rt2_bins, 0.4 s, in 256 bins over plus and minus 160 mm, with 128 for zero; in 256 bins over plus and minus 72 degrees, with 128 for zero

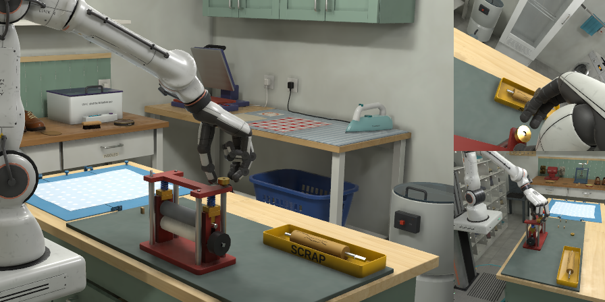R 574 -111 243, 0 -1 -100, 96 -27 0, 37, tips 21 37 176, 34 95 177, 9 96 177, -14 57 94, -30 55 85. Base. Camera -561 -1324 660, 67 71 -21, 73 -68 1

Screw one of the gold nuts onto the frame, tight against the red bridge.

0 128 127 128 128 128 156 186 128 128 128 128 128 128 128 128 128 128 128 128 128 128 128 128 128 128
